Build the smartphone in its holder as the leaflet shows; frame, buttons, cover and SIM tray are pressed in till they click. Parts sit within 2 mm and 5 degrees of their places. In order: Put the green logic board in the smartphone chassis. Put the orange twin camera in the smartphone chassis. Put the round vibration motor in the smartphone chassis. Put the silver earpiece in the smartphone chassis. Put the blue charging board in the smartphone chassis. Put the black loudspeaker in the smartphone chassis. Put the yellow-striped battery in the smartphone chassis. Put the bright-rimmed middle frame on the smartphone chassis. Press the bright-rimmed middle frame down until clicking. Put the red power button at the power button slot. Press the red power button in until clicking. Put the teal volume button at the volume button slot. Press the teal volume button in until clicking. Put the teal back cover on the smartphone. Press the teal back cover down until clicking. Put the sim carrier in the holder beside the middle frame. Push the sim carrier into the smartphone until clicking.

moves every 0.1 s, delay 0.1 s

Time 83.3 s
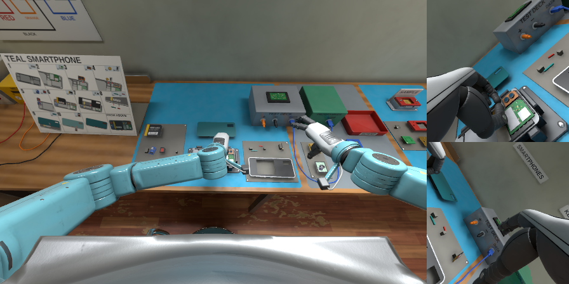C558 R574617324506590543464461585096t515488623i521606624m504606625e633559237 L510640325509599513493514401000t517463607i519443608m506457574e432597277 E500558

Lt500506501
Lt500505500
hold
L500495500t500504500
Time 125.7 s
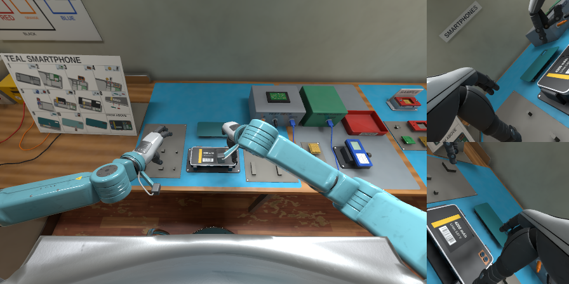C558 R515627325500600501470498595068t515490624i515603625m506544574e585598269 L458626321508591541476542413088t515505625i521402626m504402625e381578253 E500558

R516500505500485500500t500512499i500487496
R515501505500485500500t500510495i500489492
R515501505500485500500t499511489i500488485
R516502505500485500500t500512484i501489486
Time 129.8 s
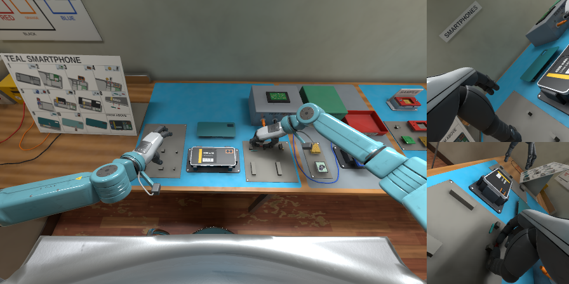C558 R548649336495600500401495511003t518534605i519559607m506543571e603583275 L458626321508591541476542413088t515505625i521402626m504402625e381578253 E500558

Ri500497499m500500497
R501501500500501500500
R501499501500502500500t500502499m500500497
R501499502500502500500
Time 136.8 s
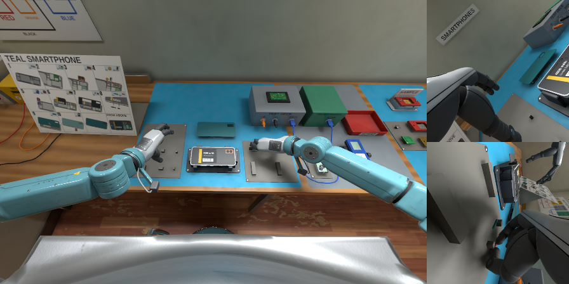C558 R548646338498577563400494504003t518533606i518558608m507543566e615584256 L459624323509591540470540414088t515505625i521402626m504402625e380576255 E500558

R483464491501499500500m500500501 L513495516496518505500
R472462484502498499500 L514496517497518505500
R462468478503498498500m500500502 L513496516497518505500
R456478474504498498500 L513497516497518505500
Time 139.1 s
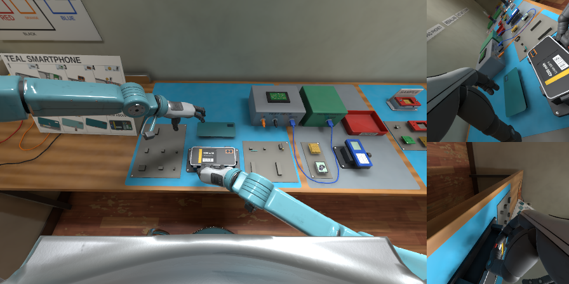C558 R499640310495569572400498495003t517533606i518558608m507544568e586608242 L478623345507597523407514467088t515505625i521402626m504402625e398546293 E500558

R500500500499500500500
hold
R500500501499500500500
hold
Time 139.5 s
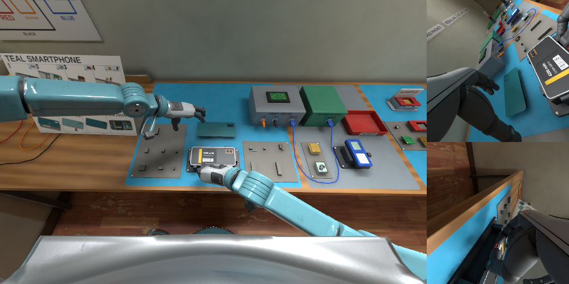C558 R498640310495570572400498495003t517533606i518558608m507544568e586608243 L478623345507597523407514467088t515505625i521402626m504402625e398546293 E500558

R500500500499500500500
R500500500
R500500501499500500500
hold
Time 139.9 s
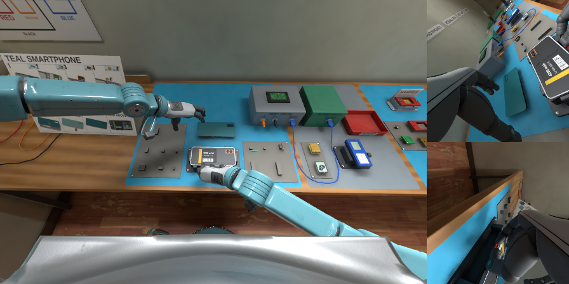C558 R498640310495571571400498495003t517533606i518558608m507544568e586608243 L478623345507597523407514467088t515505625i521402626m504402625e398546293 E500558

R500500500499500500500
R500500500
hold
R500500501499500500500
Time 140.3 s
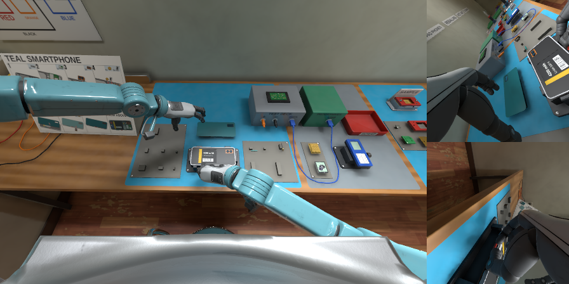C558 R498640310495572570400498495003t517533606i518558608m507544568e586608244 L478623345507597523407514467088t515505625i521402626m504402625e398546293 E500558

hold
hold
R500500500499500501500
hold
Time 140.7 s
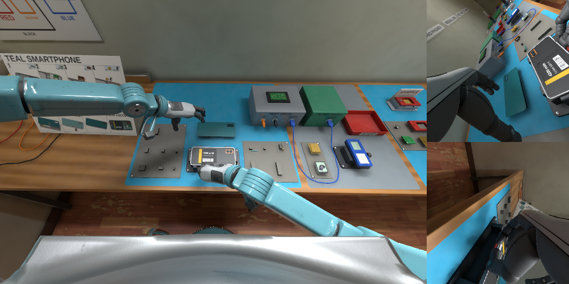C558 R498640310495572569400498495003t517533606i518558608m507544568e586608244 L478623345507597523407514467088t515505625i521402626m504402625e398546293 E500558

R501500501499500500500
R500500501
R500500502
R500500502t501501500i500498500
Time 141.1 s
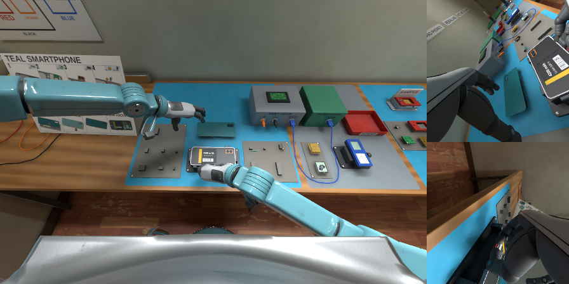C558 R499640311495573568400498495003t517533606i519557607m507544568e587607245 L478623345507597523407514467088t515505625i521402626m504402625e398546293 E500558

hold
Rt500504501i500497501m500500507
Rt500504501i500496501
Rt500504501
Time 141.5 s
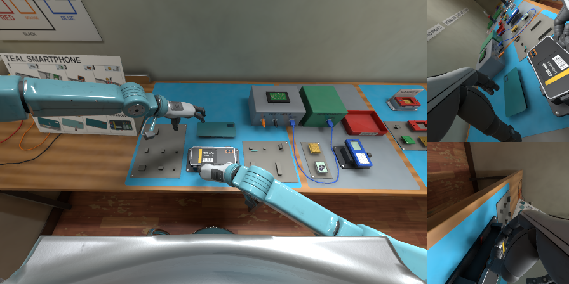C558 R499640311495573568400498495001t518534605i519555607m507544568e587607246 L478623345507597523407514467088t515505625i521402626m504402625e398546293 E500558

Rt500498500i499506500
Rt500494501i499510500
Rt500492501
Rt500493500
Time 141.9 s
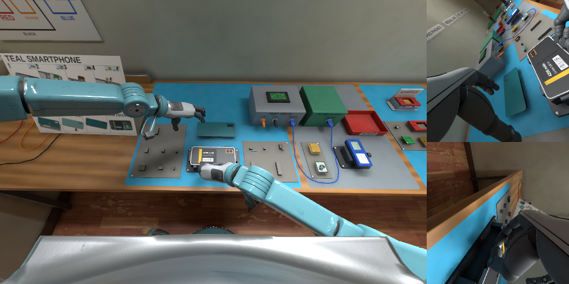C558 R499640311495573568400498495001t518535606i518558608m507544574e587607246 L478623345507597523407514467088t515505625i521402626m504402625e398546293 E500558

hold
hold
hold
R500499497501500500500t500496501i499503500
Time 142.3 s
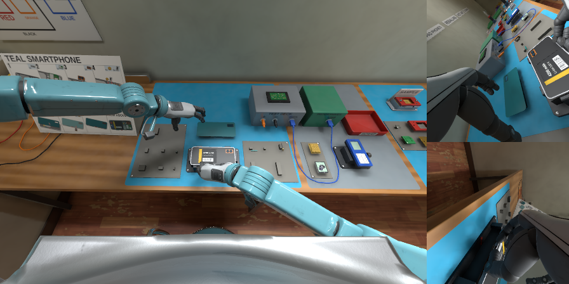C558 R499640311495573568400498495009t517530606i518562608m507544575e587607246 L478623345507597523407514467088t515505625i521402626m504402625e398546293 E500558

R499499493502500501500
R499501492504499501500t500499501
R499503494506499501500t500502500
R498504496506499501500
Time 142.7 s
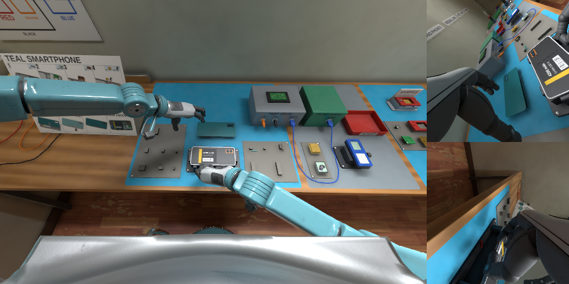C558 R498640309494570571400497495013t517527607i517565608m507544575e587608243 L478623345507597523407514467088t515505625i521402626m504402625e398546293 E500558

R498505496506499501500
R497506497506499501500
R497506497506500501500
R496507498506500501500
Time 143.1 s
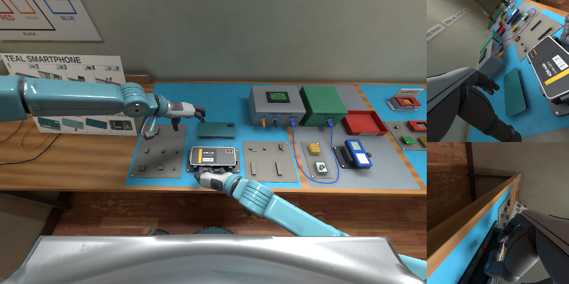C558 R497642308492563577400496493011t517529606i517565608m507544575e587608238 L478623345507597523407514467088t515505625i521402626m504402625e398546293 E500558

R496507498505500501500
R496506498504499501500
R497505498504499501500
R498504499503500501500
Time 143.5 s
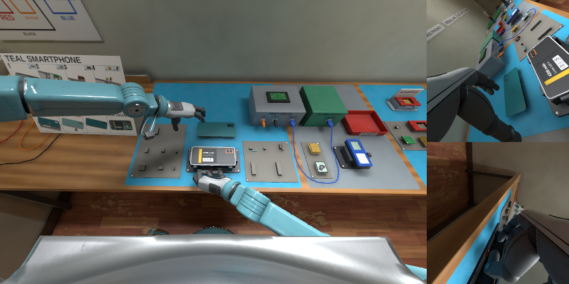C558 R496644307491558581400495492011t517529606i517565608m507544575e585609234 L478623345507597523407514467088t515505625i521402626m504402625e398546293 E500558

R499502500
R499501500501500500500
hold
hold
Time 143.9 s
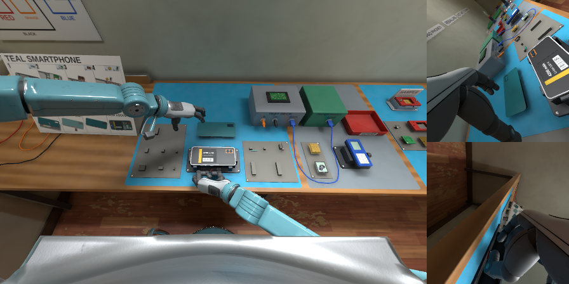C558 R495645307490555583400495492011t517529606i517565608m507544575e584610232 L478623345507597523407514467088t515505625i521402626m504402625e398546293 E500558

hold
R500502502
R499505503
R498504503
R498502502500500501500
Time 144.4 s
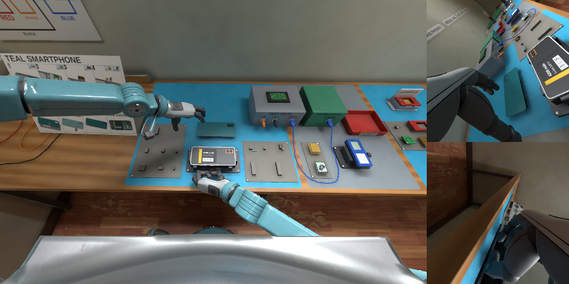C558 R495646307490555583400495492011t517529606i517565608m507544575e583610232 L478623345507597523407514467088t515505625i521402626m504402625e398546293 E500558

R498501501
R498501501
R497500501
R497500500
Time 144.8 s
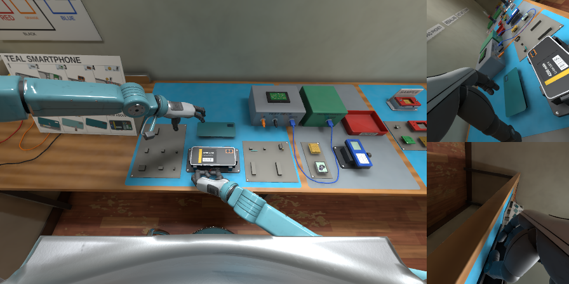C558 R494647308490555583401494492011t517529606i517565608m507544575e582610233 L478623345507597523407514467088t515505625i521402626m504402625e398546293 E500558

R498500500
R498500501
R498500502
R498500502
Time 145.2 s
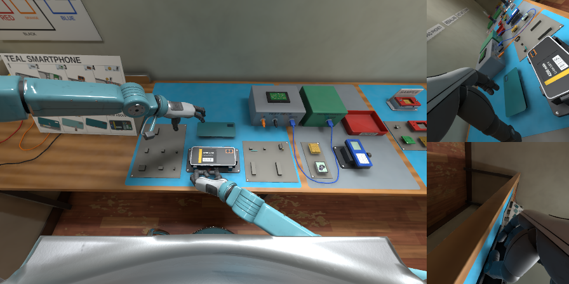C558 R493647308490555583401494492011t517529606i517565608m507544575e581610233 L478623345507597523407514467088t515505625i521402626m504402625e398546293 E500558

R498500502
R498501503
hold
Rt500500501
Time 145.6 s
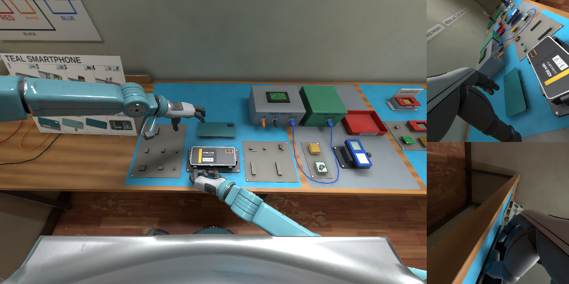C558 R492647309490555583401494492011t517529606i517565608m507544575e580611234 L478623345507597523407514467088t515505625i521402626m504402625e398546293 E500558

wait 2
R500500499
R500499496t500497502i500503500
R501496493t499491501i499508499
R501492491499500500500t498488502i499511500 L500500500
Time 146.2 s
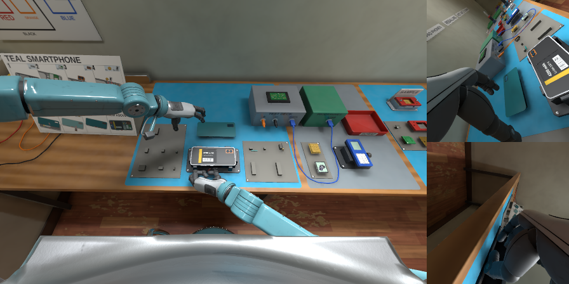C558 R492646308490555583400494492012t517528607i517566608m507544575e580611233 L478623345507597523407514467088t515505625i521402626m504402625e398546293 E500558

R501489495495501503500t498491501i499509500
R501489500492503506500t500500499i500501500
R501489503489505508500t500497499i499503500
R501490504486506510500t499493504i499506505
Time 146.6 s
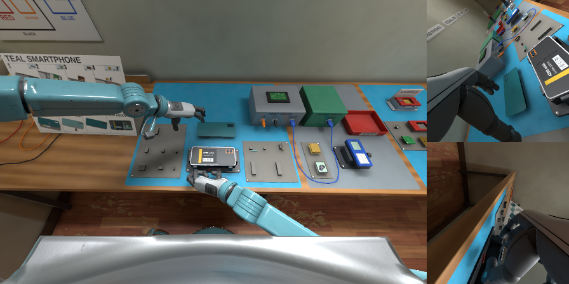C558 R493642306489561578401488496026t516519608i516576608m507544575e582610232 L478623345507597523407514467088t515505625i521402626m504402625e398546293 E500558

R501491505486506512500
R502492505486506513500
R502493504487506514500i500501501
R502494504488506514500
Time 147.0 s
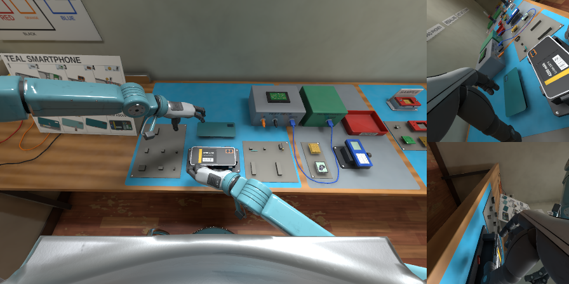C558 R493639307485573567404473507037t515511612i515582613m507544575e583610234 L478623345507597523407514467088t515505625i521402626m504402625e398546293 E500558

R502495504488506514500
R502495504489506515500
R502495504490506515500
R502496504491506516500
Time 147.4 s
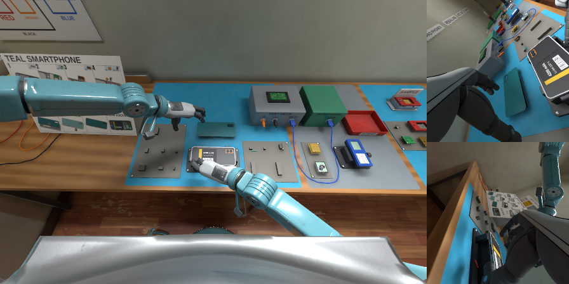C558 R493637308474579555413456522037t515511612i515582613m507544575e584609234 L478623345507597523407514467088t515505625i521402626m504402625e398546293 E500558

R503497504491506516500
R503497504492506517500
R502497504493505517500
R502498503494505516500
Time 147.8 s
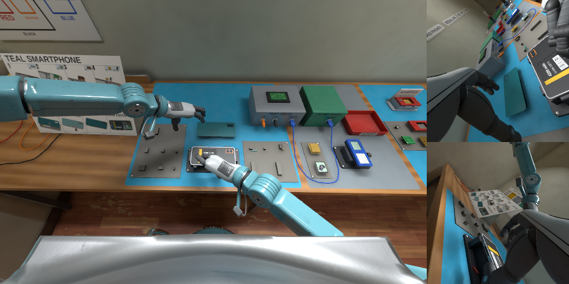C558 R494635310457578546430439537037t515511612i515582613m507544575e586609233 L478623345507597523407514467088t515505625i521402626m504402625e398546293 E500558

R502500502495504513500
R501501501497503509500
R500501501499502505500
hold
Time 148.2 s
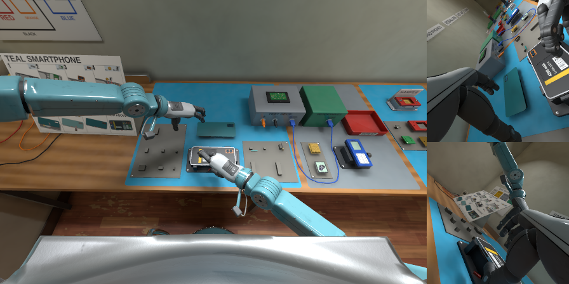C558 R494635311447572544443431545037t515511612i515582613m507544575e588608233 L478623345507597523407514467088t515505625i521402626m504402625e398546293 E500558

R500500500500500501500
hold
hold
hold
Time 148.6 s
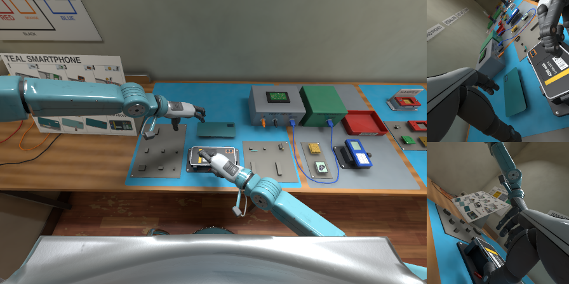C558 R494635311446571544445430545037t515511612i515582613m507544575e588608233 L478623345507597523407514467088t515505625i521402626m504402625e398546293 E500558

hold
Re501499502
Re503498504
Re504498505
Re504499505
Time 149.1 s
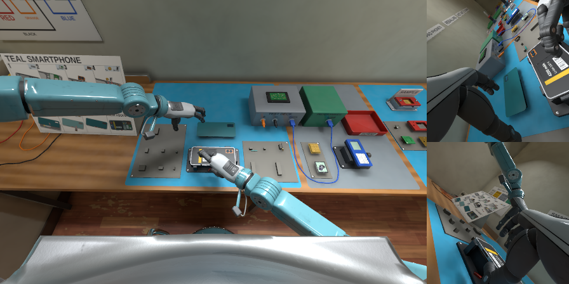C558 R494635311446572544445430545037t515511612i515582613m507544575e589608234 L478623345507597523407514467088t515505625i521402626m504402625e398546293 E500558

Re504498505
hold
Re504498505
R500501500
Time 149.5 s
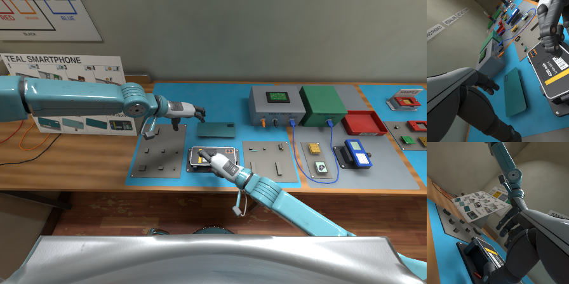C558 R494635311446571544445430545037t515511612i515582613m507544575e590607236 L478623345507597523407514467088t515505625i521402626m504402625e398546293 E500558

Re505498506
R498502501498500498500
R496505504496500495500
R493508505494499493500e504493529
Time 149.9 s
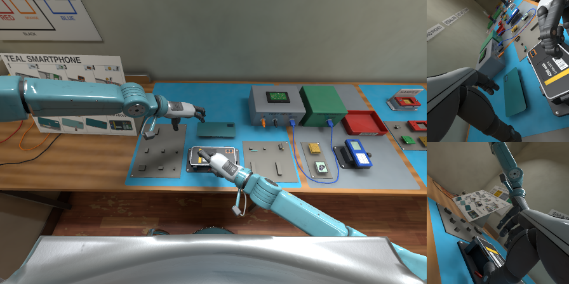C558 R493635311447573543443432546037t515511612i515582613m507544575e592606239 L478623345507597523407514467088t515505625i521402626m504402625e398546293 E500558

R493509506493499492500
R494508506493499492500
R495508504494499494500
R497506503497500496500
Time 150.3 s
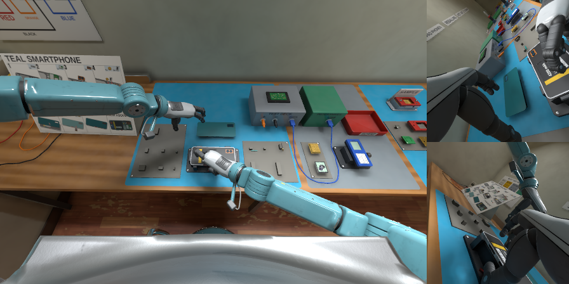C558 R491639313456582535436443551037t515511612i515582613m507544575e592603251 L478623345507597523407514467088t515505625i521402626m504402625e398546293 E500558

R498504501
R499503500
R500503500
R500502500500501500500
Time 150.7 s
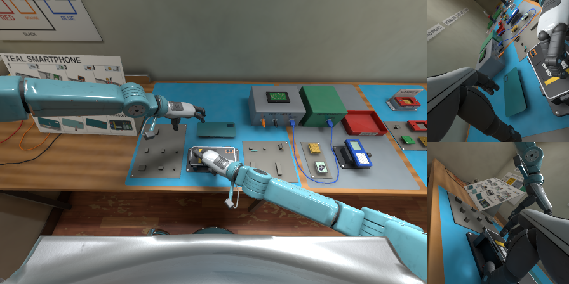C558 R490641314458584534434446552037t515511612i515582613m507544575e591603254 L478623345507597523407514467088t515505625i521402626m504402625e398546293 E500558

R500502501500503500500
R500502501500506500500t501499501
R500501501500509500500
R500500500500510501500
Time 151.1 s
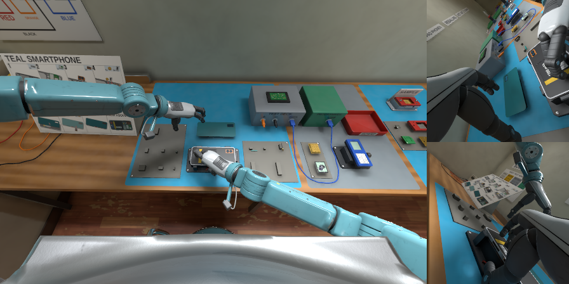C558 R490642314460584536438446556037t515512612i515582613m507544575e590604252 L478623345507597523407514467088t515505625i521402626m504402625e398546293 E500558

R501500500500510500500
R501500501500510500500
R501500501500510500500
R501500500500509500500
